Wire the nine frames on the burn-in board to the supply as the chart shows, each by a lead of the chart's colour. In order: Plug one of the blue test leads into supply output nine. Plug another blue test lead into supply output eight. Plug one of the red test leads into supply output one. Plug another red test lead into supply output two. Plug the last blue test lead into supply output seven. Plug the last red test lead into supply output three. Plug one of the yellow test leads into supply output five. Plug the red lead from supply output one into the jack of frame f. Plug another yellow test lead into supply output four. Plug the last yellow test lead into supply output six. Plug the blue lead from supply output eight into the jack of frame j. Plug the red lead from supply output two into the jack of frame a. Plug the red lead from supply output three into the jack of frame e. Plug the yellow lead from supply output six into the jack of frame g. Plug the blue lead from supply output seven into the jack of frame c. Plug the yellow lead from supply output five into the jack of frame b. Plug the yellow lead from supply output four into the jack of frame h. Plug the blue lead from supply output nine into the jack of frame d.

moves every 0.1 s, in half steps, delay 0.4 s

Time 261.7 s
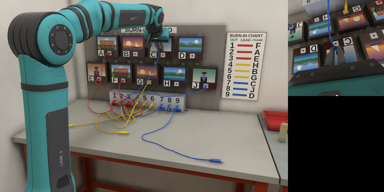C518 R520539553522567571404501529010

hold
R499506499
R500514500
R501528504501500501500
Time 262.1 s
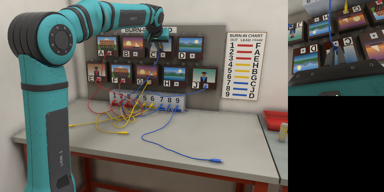C518 R520539553522567571404501529010

R503536506
R504536507501502501500
R504530510
R504518510
R503510511
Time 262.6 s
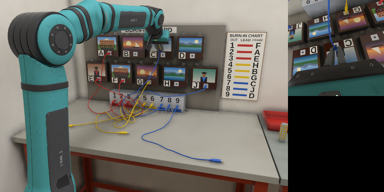C518 R521542554522567571404500529010

R503504511
R503500511
R504498516
R505496517
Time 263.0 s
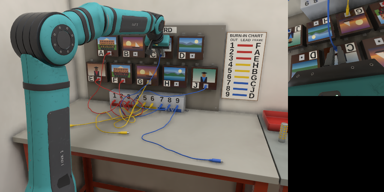C518 R521547555522567571405500530010

R504496518
R505496520
R505498520
R504498518
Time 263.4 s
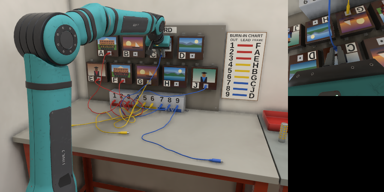C518 R522547557522567571405500530010

hold
hold
R500498503
R499498496
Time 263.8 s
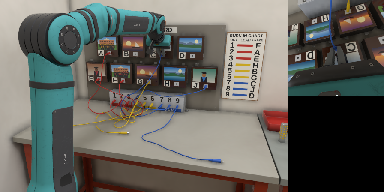C518 R523547559522568570405500530010

R497498494
hold
hold
hold
R496498496500500500514
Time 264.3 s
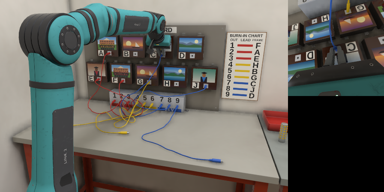C518 R523547559522568570405500530010

hold
R497496497
hold
R497490494
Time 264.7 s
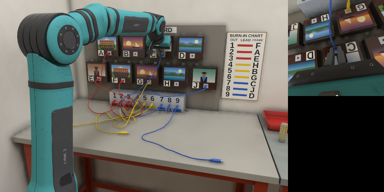C518 R523547559522567571405500530010

R493480484
R475466469500496500500
R448454447500488500500
R420452433500474500500
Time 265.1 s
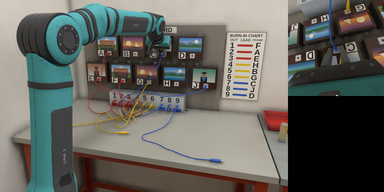C518 R522547559522567571405500530024

R398460424500460500500
R386476424500446500500
R379492428499438501500
R378504432499434501500
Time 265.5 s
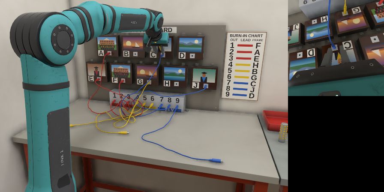C518 R518542554520567572404500527024

R376514436499432501500
R378524438499432501500
R378534441499432501500
R379544442499432501500
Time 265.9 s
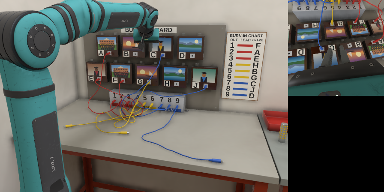C518 R501539543500567574400500500024

R380552446499430501500
R385558448499430501500
R386564449499430501500
R389568452500432500500
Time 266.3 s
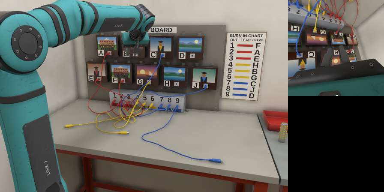C518 R482543533474568569406500465024

R390574454497432500500
R393576456497432500500
R396580456497432500500
R396582456499432501500
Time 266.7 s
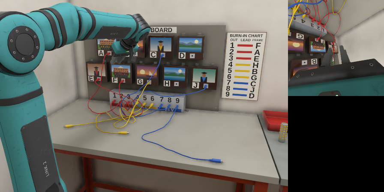C518 R464552526451568555426500433024

R397582455500432500500
R399584456500432500500
R403586458500432500500
R404590459497432500500
